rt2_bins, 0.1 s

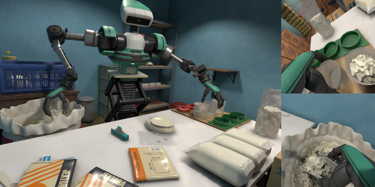R 325 -536 778, 39 7 -92, 18 -98 0, 51, tips 18 12 125, 21 79 126, 4 77 125, -13 76 121, -27 74 109. L 570 287 825, -2 0 -100, -93 -36 1, 88, tips 15 4 125, 24 -98 126, 6 -100 126, -10 -40 65, -21 -39 59. Base. Camera 1207 -572 1083, -85 49 -22, 48 87 7

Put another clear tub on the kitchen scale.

0 128 128 128 128 128 128 159 128 128 128 128 128 128 128 128 128 128 128 128 128 128 128 128 128 127 128 128 128 16 128 129 128 128 128 128 128 129 128 128 128 129 128 128 128 128 128 128
